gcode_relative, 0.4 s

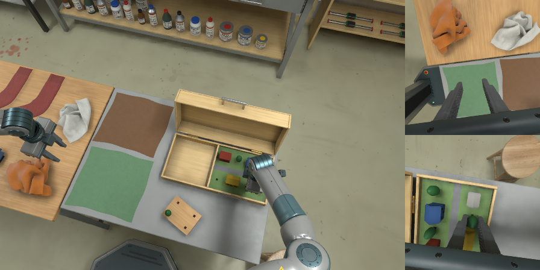R 599 -459 88, 0 0 -100, -100 0 0, 25. L 494 274 255, 0 0 -100, 100 1 0, 49. Base. Camera 268 -339 1265, 39 10 -92, 25 -97 0

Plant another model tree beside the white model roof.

T1 G91 G1 X-0.3 Y1.2 Z-1.2 A0.0 B0.0 C0.0 S21.4
